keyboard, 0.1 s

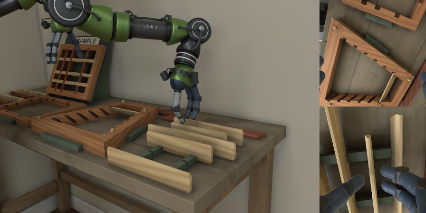R 65 271 863, 6 100 7, 64 -9 76, 22, tips 0 -20 146, 12 19 147, -12 19 147. L -340 109 1122, 0 100 0, 43 0 90, 126, tips 0 75 145, 12 -74 147, -12 -74 147. Base. Camera 356, -1 27 96, 100 5 0

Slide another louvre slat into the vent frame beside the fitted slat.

R> d3 f9 s3 x10 thumb 0 1 0 index 0 -2 0 middle 0 -2 0
